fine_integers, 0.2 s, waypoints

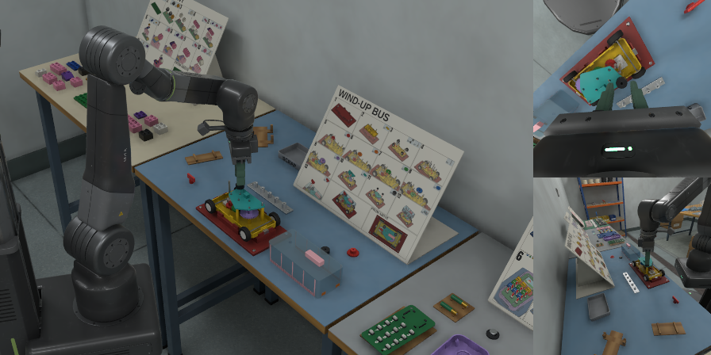R 421 193 913, 0 0 -100, 9 100 0, 29. Base. Camera 130 -1336 1980, 19 80 -57, 97 -23 0
42086,19316,91269,1380,31385,2,2948,0,0,0

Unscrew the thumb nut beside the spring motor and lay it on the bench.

42032,19314,89510,3430,31234,-12,2948,5,4,0
